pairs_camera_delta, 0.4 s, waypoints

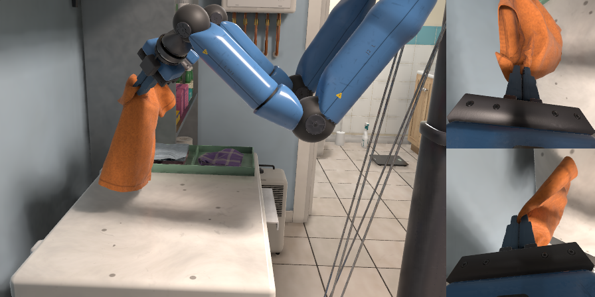R -184 -194 1227, -71 70 2, 69 70 18, 6. L -191 -144 1062, -57 49 66, 59 81 -9, 6. Base. Camera 502, 2 -96 -29

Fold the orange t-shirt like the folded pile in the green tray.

R: position x=-2 y=+0 z=+4 grip=-1 | L: position x=-3 y=+0 z=+3 rotation rx=-0.5 ry=+0.3 rz=+0.2 grip=-2 | base forward=+0 left=+0 turn_left=+0.0
